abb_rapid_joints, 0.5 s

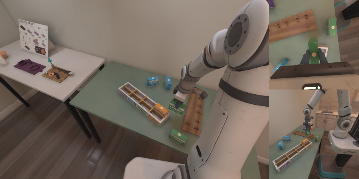R joints 2 16 127 -1 36 115, 457 -15 1002, -1 -1 -100, -89 45 0, 29. Torso joints 558. Base. Camera 2 162 1588, 67 10 -74, 15 -99 0
MoveAbsJ [2.0,16.4,127.4,-0.6,36.5,115.5], vmax, fine, tool0;
g_MoveTo 29.0;
Set_torso [557.9];
Set_base [0.0,0.0,0.0];

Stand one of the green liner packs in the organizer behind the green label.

MoveAbsJ [-11.9,24.8,114.1,0.1,41.2,136.1], vmax, fine, tool0;
g_MoveTo 26.7;
